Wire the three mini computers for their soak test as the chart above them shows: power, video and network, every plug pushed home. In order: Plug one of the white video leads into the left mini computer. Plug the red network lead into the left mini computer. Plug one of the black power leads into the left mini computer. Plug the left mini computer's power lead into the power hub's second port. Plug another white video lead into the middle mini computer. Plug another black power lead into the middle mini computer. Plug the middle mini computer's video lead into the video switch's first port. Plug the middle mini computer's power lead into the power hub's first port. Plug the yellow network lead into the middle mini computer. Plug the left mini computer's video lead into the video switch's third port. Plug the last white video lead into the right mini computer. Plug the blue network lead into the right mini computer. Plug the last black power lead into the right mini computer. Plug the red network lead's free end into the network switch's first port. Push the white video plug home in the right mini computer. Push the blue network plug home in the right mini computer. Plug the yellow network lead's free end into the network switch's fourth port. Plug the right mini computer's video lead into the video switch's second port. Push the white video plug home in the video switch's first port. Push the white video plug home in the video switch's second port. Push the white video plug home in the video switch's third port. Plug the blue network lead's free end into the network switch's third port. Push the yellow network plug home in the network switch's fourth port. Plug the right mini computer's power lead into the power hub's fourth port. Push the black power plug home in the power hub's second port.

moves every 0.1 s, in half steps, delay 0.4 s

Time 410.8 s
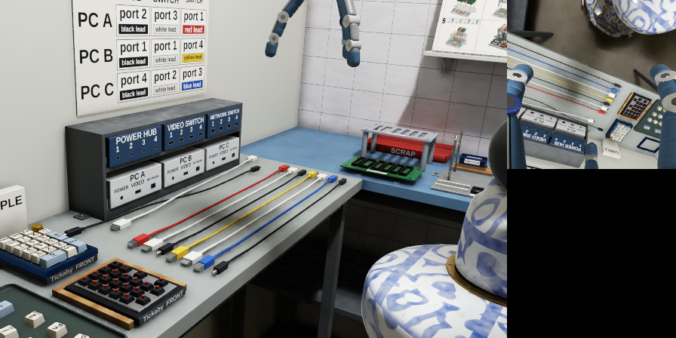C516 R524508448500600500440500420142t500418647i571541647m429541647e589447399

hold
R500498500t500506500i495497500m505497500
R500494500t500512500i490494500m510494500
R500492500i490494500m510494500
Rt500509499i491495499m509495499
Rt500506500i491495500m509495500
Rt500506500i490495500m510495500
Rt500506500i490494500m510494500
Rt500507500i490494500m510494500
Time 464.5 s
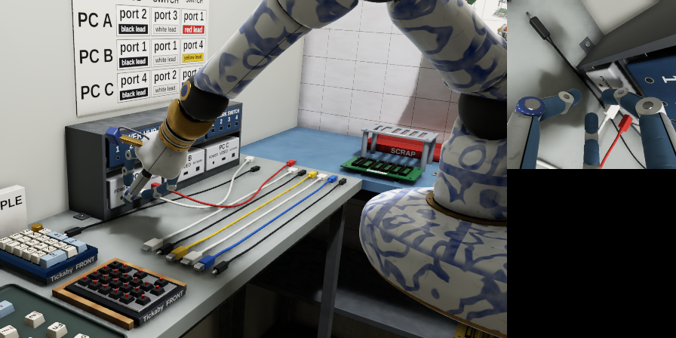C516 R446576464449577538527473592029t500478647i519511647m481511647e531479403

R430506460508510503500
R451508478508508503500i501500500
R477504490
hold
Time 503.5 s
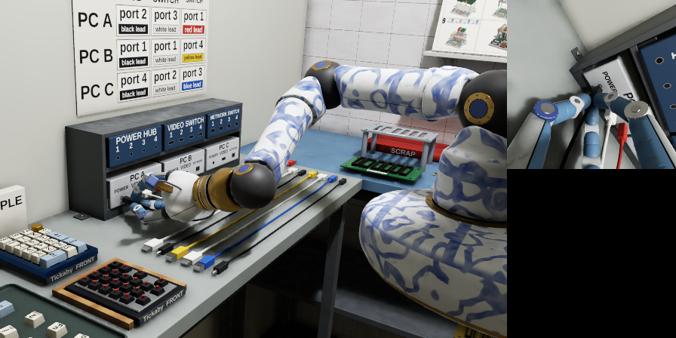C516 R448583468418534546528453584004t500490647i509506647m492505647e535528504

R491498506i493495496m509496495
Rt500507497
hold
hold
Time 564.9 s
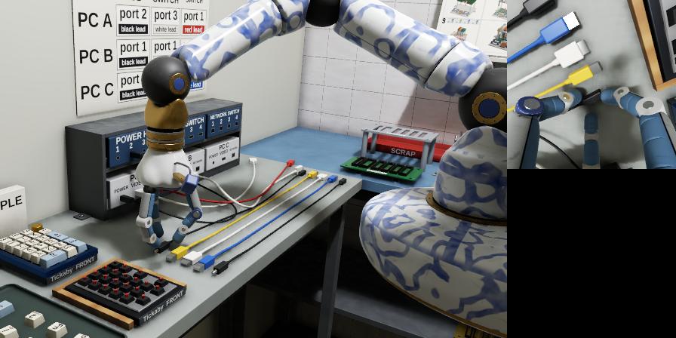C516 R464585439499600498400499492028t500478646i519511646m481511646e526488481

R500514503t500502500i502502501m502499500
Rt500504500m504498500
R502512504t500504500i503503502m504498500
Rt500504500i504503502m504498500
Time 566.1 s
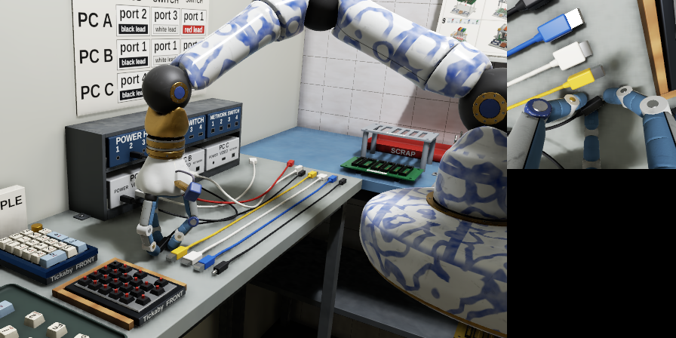C516 R464588439499600498401499489021t500486646i523513646m488507646e525490481

Ri497499500
hold
hold
R502504501482502507500
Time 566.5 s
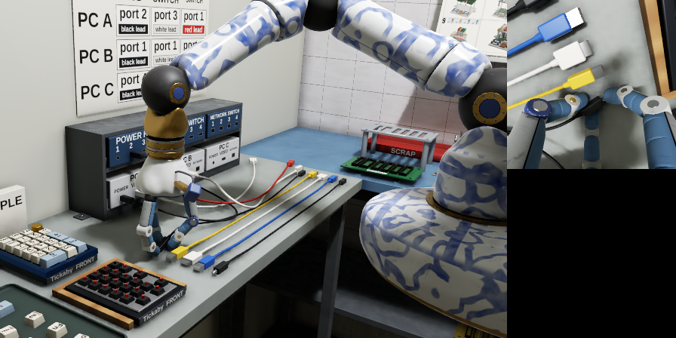C516 R464588439499600499401499489019t500486646i522512645m488507646e525490481

R503502502466504515500e540516570
R504500505458504519500i499500500m502499500
R504502505457502520500
R504504505457502520500
R502504507456502519500
R502504507456502519500
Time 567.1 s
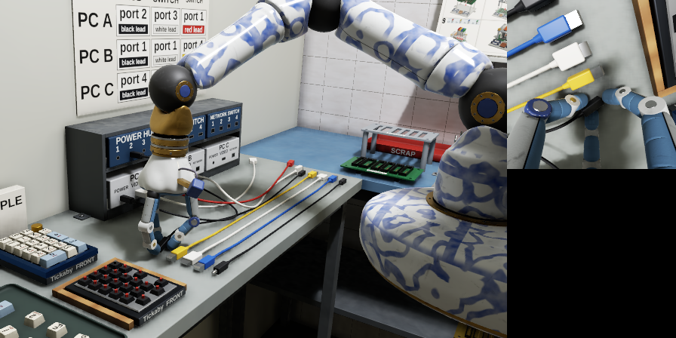C516 R464588439494599488401493491018t500487645i520511646m488507646e529491487

R502504507457502520500e563598573
R502506504457502520500
R502506504457500520500
R502506504456500522500
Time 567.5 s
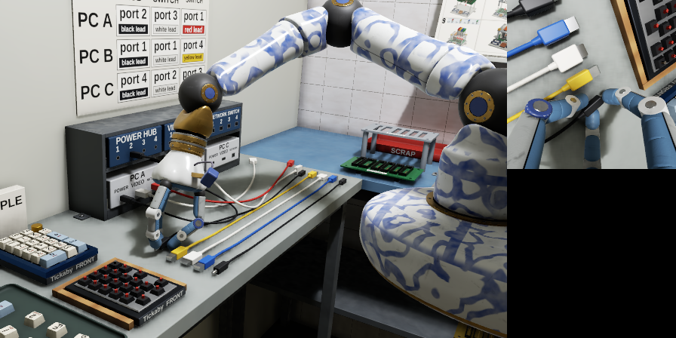C516 R464587439480588456403476497018t500487645i520512646m489508646e543503507

R501504506459502521500
R501504506459502521500t500499501i501500500m501497499
R502504504460500520500
R500504503472500514500t500501500m502498499
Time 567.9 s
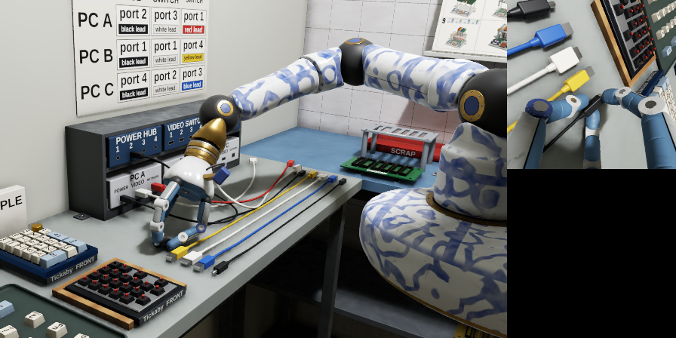C516 R465587440470570436406465505018t500487645i520512646m488508646e552520516

Ri499500500
hold
hold
R498502499e499492502
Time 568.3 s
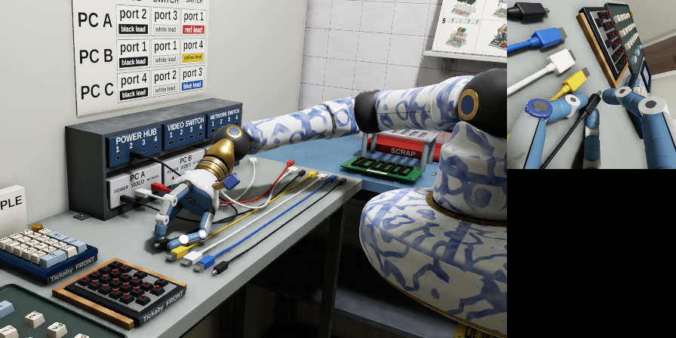C516 R465587441461541418413454519018t500486646i521512646m489508646e566549518

R498500499t500505498i496497498m505495497e498486503
R498498499t500509496i491495496m510492494e498486503
R500496500t500512494i488493494m514490491e498490503
R500492500m513490492
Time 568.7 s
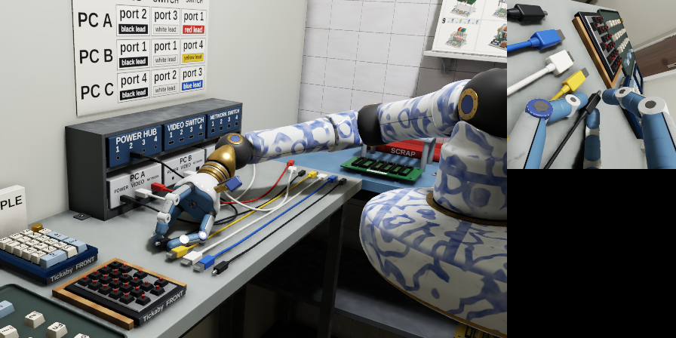C516 R465587441460540417413454520018t500486646i520512646m489508646e566550518

R500490500
R500490500
R500490500i496498499
hold
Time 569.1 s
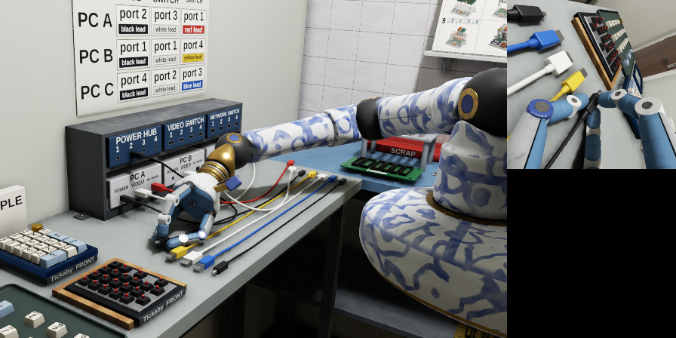C516 R465586441460539417413454520009t500488645i512507642m492509645e565546519

hold
hold
R500466503501514498500
R504434508501530498500
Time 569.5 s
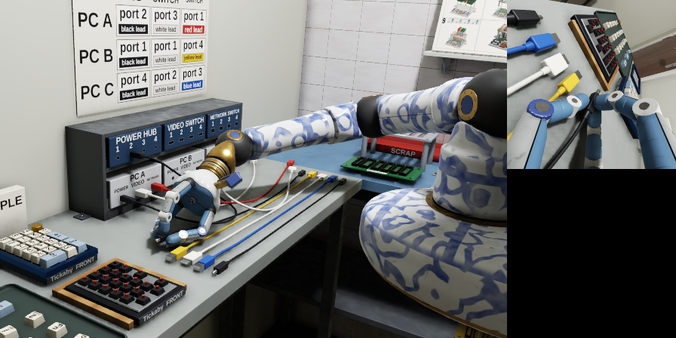C516 R465584441460539417414454520008t500488645i511506642m493509645e565545519

R512414517503544500500
R514412528501550498500
R518420539501552498500
R520434550501552498500
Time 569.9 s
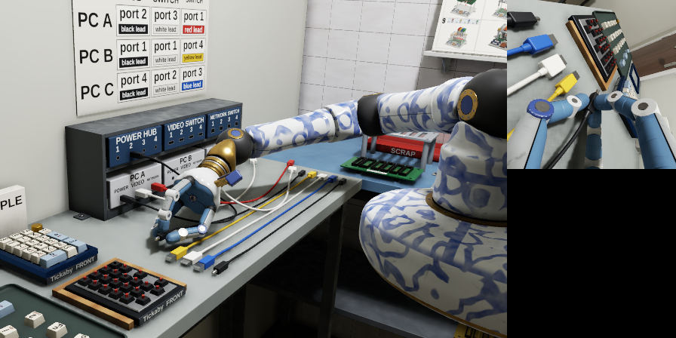C516 R464582441457539419414454523008t500488645i510506642m492509645e566542520

R520450560501552498500
R518462566501554498500
R517476573501554498500
R518486576502554497500
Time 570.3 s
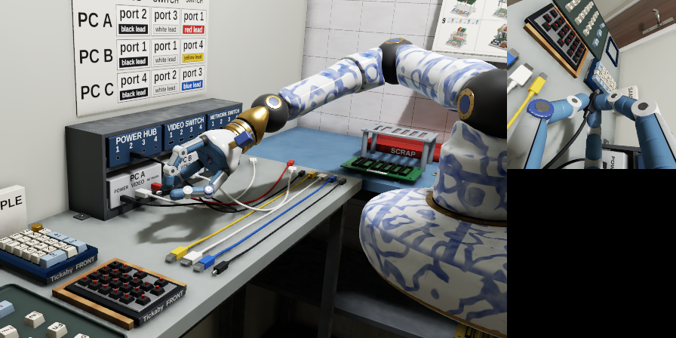C516 R467563448430542442428455553008t500488645i510506642m492509645e577502522

R514500581501554496500
R511512581501554496500
R507526580502554497500
R501534578502554497500
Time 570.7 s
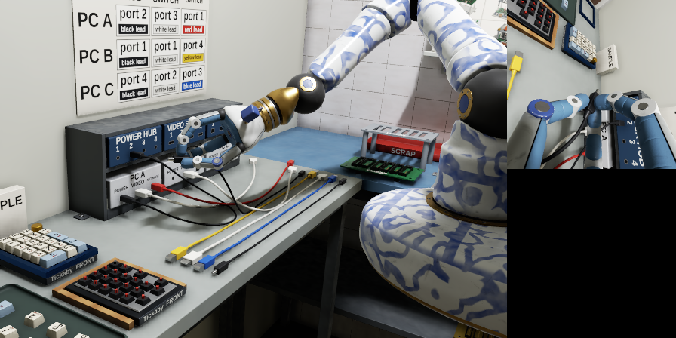C516 R471556463415544472452455576008t500488645i510506642m492509645e580476510

R496546572500554497500
R489558567498556496500
R481568558501554496500
R475576549501552496500
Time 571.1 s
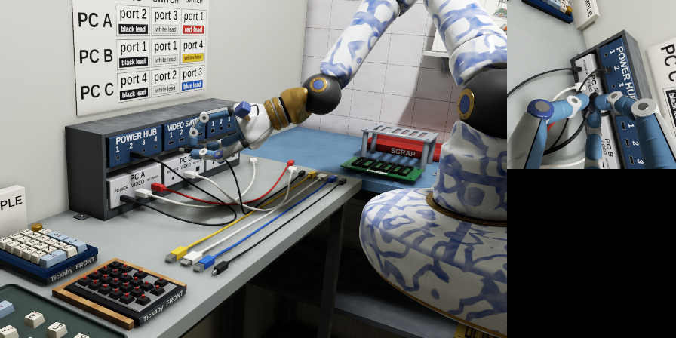C516 R473558479411546501479456587008t500488645i510506642m492509645e576469504

R473574535501538496500
R476566522501524496500
R484540508500512497500
hold
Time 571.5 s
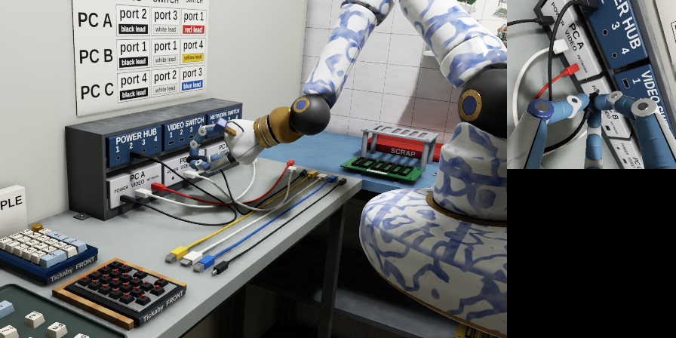C516 R470571496420547538516457589008t500488645i510506642m493509645e556479503

R497504498
R498502499
hold
hold
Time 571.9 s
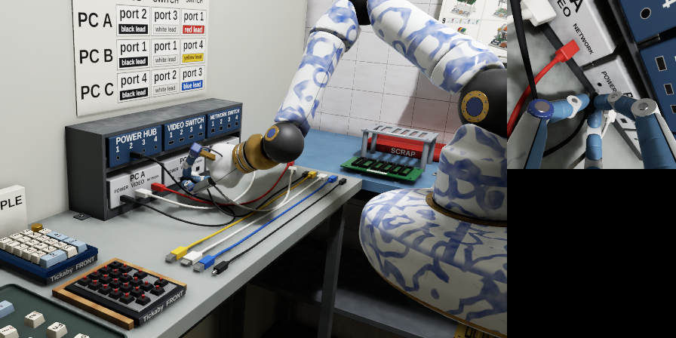C516 R467582501428549550529456585008t500488645i510506642m493509645e548487504

R495500504500500503500
R491500506502500504500
R492500504502500504500
hold
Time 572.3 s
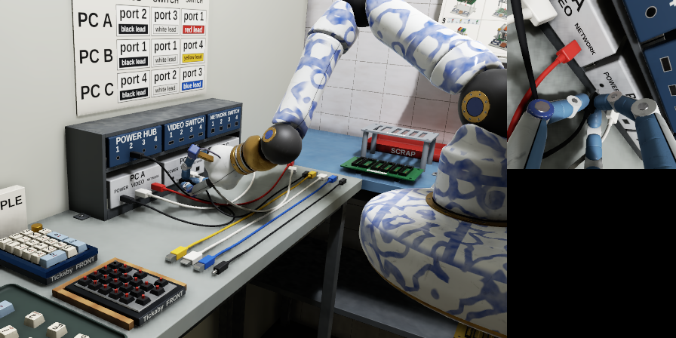C516 R467582501428549550529456585008t500488645i510506642m493509645e548487504

hold
hold
R499498502
R498498503500502500500
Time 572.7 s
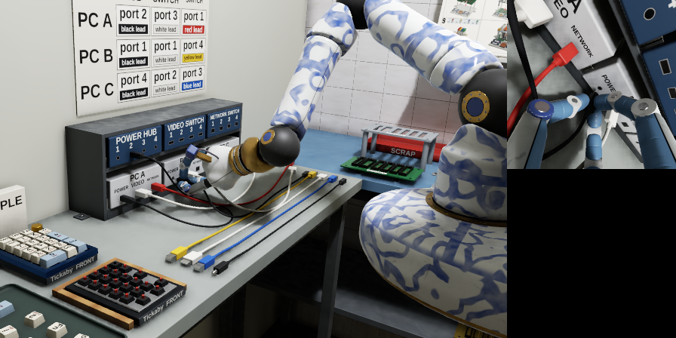C516 R465582501427547550530456585008t500488645i510506642m493509645e548488504

R496498505
R494498505
R494500505
R493500502
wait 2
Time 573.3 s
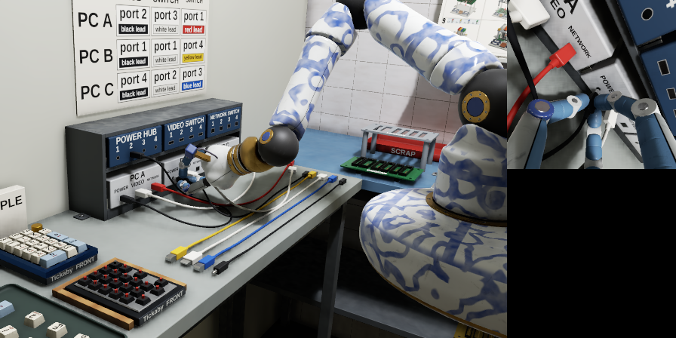C516 R465582502428547551531456584008t500488645i510506642m493509645e547488504

hold
R494500505
R492500507
R491498508
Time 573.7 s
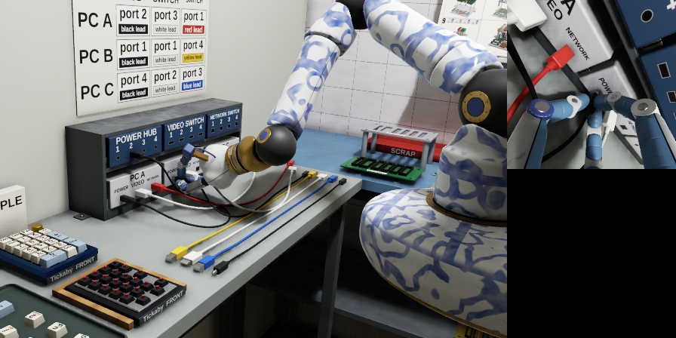C516 R464582502428547551531456584007t500488645i510506642m493509645e547489504

R491498508
hold
R492500507
hold
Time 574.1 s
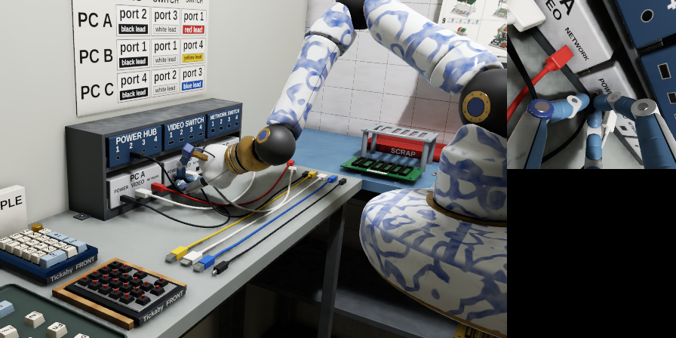C516 R463582503428547551531456585007t500488645i510506642m493509645e547488504

hold
R495500504t500511495m512489492
R499500502t500506497i500499500m507492495
Rt500498500i504502503m498498499
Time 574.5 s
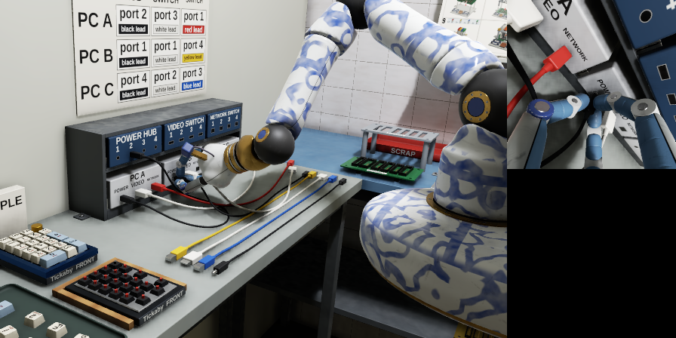C516 R463581503428547551531456585007t500488645i510506641m493509645e547488504

Rt500492501i507504505m491501501
Rt500492501i508504505m490502501
R500500500t500493501i505503503m490502502
R512502494504494505500t500497501m492502502
R521504488508490513500m493501501
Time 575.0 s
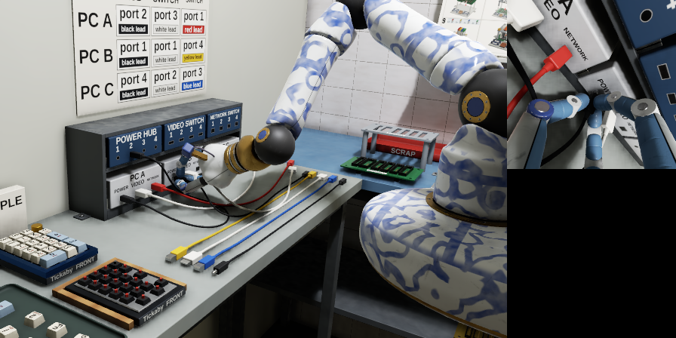C516 R463582503428547551531456585008t500488645i510506642m492509645e547488504

R522506487511488516500t500501500
R520506487511488516500
R512504491507492510500m498500501
Rm499500500
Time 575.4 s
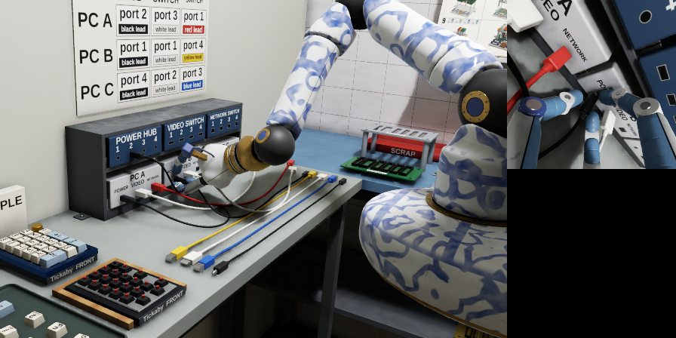C516 R464582503426545550530456584025t500479647i517510647m483510647e547489504

Rm501500500
hold
R502500501m502500500
R499504502
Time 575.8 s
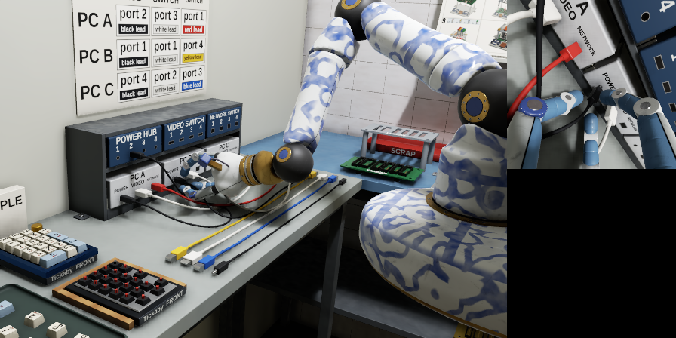C516 R467582500419535547528453584026t500480647i517510647m479511647e548494507

R496506502t500503500i497498500m503499500
R496504502t500505500i495497500m505497500
Rt500505500
Rt500505500i495497500m505497500
Rt500505500i495497500m505497500
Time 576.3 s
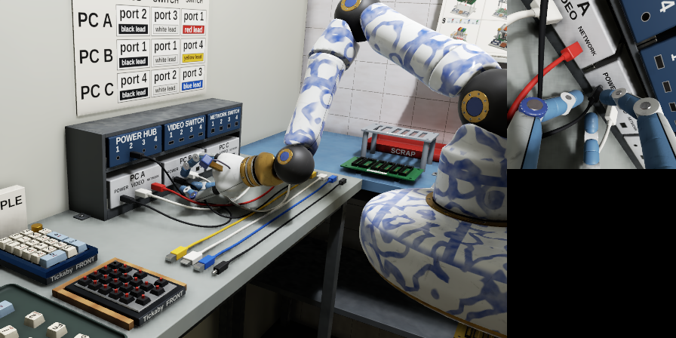C516 R467583500419535547528453584025t500480647i517510647m481510647e548495508

Rt500505500i499499500m505497500
Rt500505500i500500499m505497500
Rt500501500m506497500
Rt500501499i498499499m502499499
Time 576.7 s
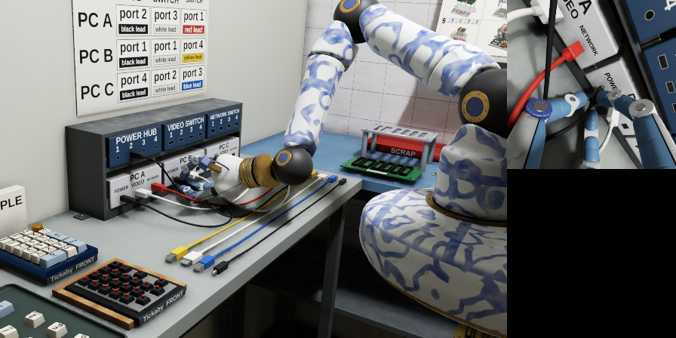C516 R467583501419534547529453584015t500486647i513508647m486508647e547495508

Rt500505497i493496497m506497496
Rt500507497i490494496m508496495
R498496503t500505498i493496497m506497497
R495492506t500505498
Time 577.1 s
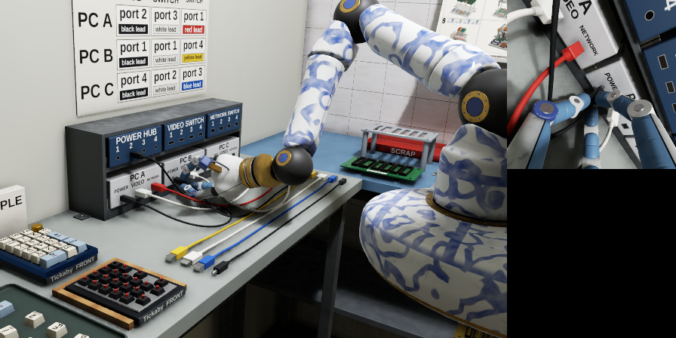C516 R467583501419534547528453584008t500489647i512507647m491505648e547495508

R494492508i493496497m506497497
R491494508t500506497i493496496m507497496
Ri493496496m508497496
hold
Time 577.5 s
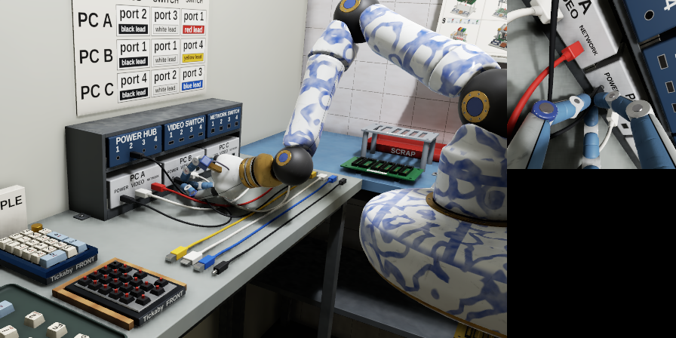C516 R467583501419535547528453584005t500490647i510506647m491504647e548495508

R492498504
hold
hold
R490498503
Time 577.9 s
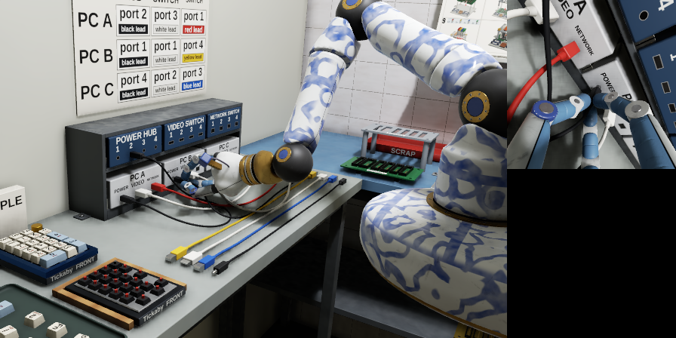C516 R467582501419535547528453584005t500490646i509506646m491503646e548494507

hold
R489496504
R488496506
R487496508
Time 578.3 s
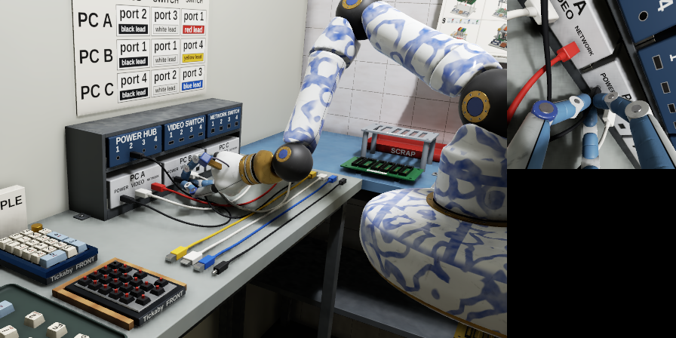C516 R467582501419535547528453584005t500490646i509506646m491503646e548494507

R487496508
R487494508
R487496508
R489496504
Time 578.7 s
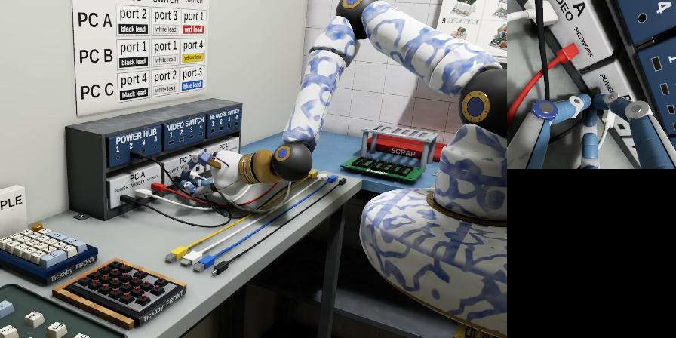C516 R466582501419535547528453584004t500490646i509506646m491502646e548493507

R489494504
R491496506
R491498506
R491500506
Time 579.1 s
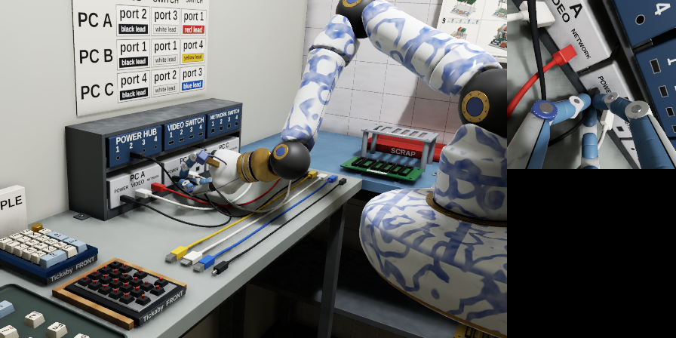C516 R466581502419535547528453584004t500490646i508505646m491502646e548493507

R490502503
hold
hold
hold
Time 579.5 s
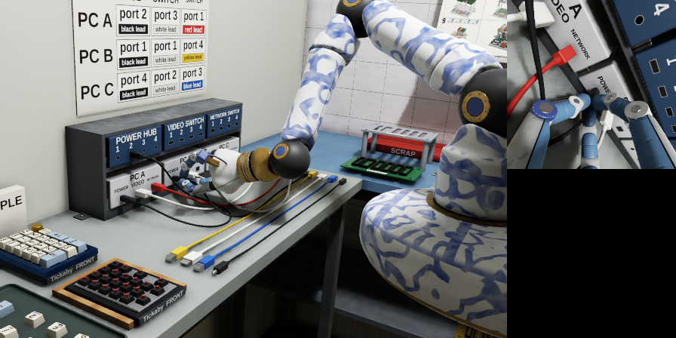C516 R466581502419535547528453584004t500490647i508505645m490502646e548493507

R496500502t500505498i497497498m507500497
R500500500t500499499i502501500m501503499
R501500498t500492500i508504501m494507500e504504505
R504498498t500489500i510505501m492507501e505506506
R506498495i509505501m491507501
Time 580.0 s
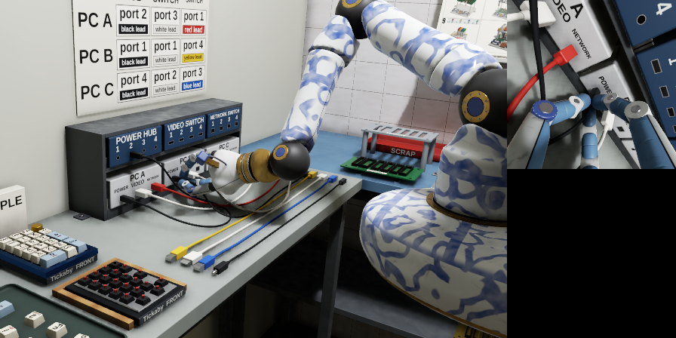C516 R465581502419535547528453584003t500490647i507505645m490502646e548493507

R509500494i505503501m492505501
R513498492
R516496492m496502500
hold
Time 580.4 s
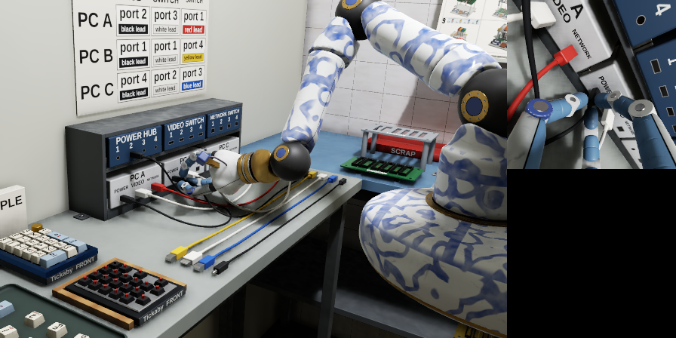C516 R466581501419534547529453584018t500482646i515509646m486508646e549494508

R504498498m498501501
Rm499500501
R500498500
R503494500t500499500i501500500m499500500
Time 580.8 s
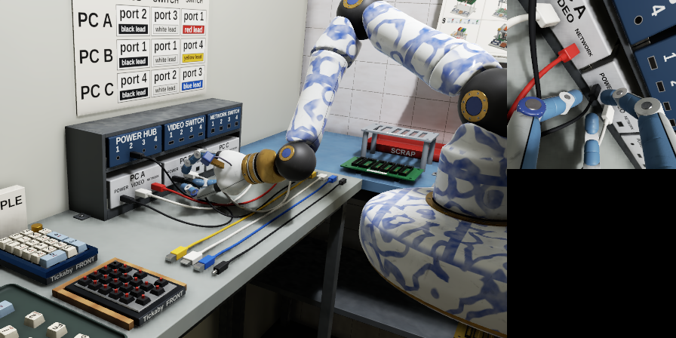C516 R469581500419534547528453584027t500479646i518511647m480512646e549493508

R517468498498504499500
R532440497498510496500m499500500
R549422512493526490500m501500500
R560420527486542482500m502499500
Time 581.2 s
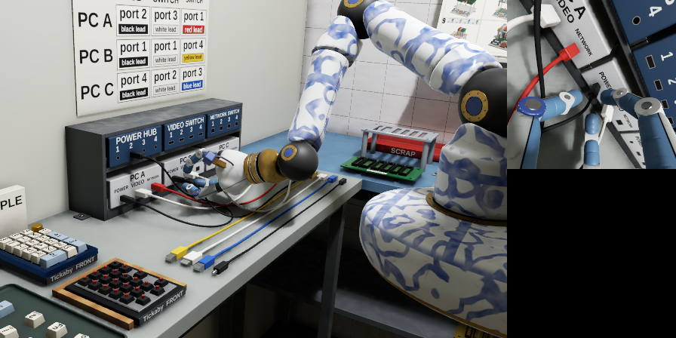C516 R469580500419534547528453584028t500479646i518511647m479512647e549493508

R571426546483550480500
R575438559482552481500e568406443
R577452573480550483500e569426452
R575462579479548484500e564440455
